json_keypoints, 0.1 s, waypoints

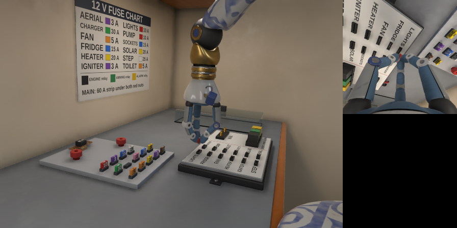R 474 -90 64, 0 0 -100, 97 26 0, 0, tips 0 -10 145, 5 5 144, -5 5 144. Base. Camera 145 435 254, 61 -76 -21, -77 -63 5
{"arm": {"points": [473.6, -90.0, 183.8, 464.4, -92.9, 63.8, 483.7, -87.7, 63.8], "thumb": [0.0, -9.5, 145.4], "index": [4.7, 5.1, 144.3], "middle": [-4.7, 5.1, 144.1]}, "base": [0.0, 0.0, 0.000]}

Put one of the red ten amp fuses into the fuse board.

{"arm": {"points": [473.2, -88.9, 181.8, 442.9, -97.4, 61.7, 504.3, -81.0, 61.9], "thumb": [0.0, 21.9, 120.5], "index": [-28.5, -16.2, 107.8], "middle": [28.3, -16.1, 107.7]}, "base": [-0.1, -0.2, 0.000]}
